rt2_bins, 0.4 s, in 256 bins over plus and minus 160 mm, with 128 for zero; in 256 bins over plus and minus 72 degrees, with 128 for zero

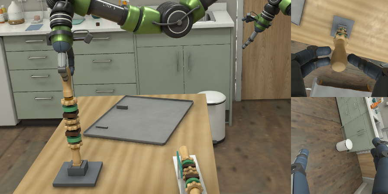R 496 -230 240, 83 -12 -54, 38 -58 72, 126, tips 0 -75 146, 12 74 147, -12 74 147. L 317 850 323, 5 -1 -100, -80 60 -5, 30, tips 0 23 129, 12 -23 130, -12 -24 130. Base. Camera -695 1393 675, 72 -59 -35, -65 -76 -6

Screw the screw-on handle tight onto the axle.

0 128 128 128 128 128 128 0 128 128 128 128 128 128 128 128 128 128 128 129 128 128 161 214 128 125 128 128 133 128 128 132 128 128 128 128
